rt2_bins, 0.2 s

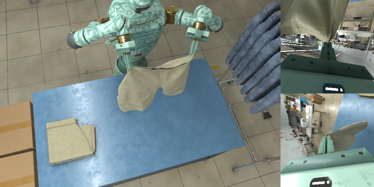R 524 -173 563, 79 -1 -62, -56 -42 -71, 3. L 524 171 565, 76 -45 -47, 51 86 -1, 3. Base. Camera 1084 -330 1497, -39 16 -91, 27 96 6

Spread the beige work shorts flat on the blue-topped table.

0 128 128 128 128 128 128 248 128 128 128 128 128 128 255 97 111 128
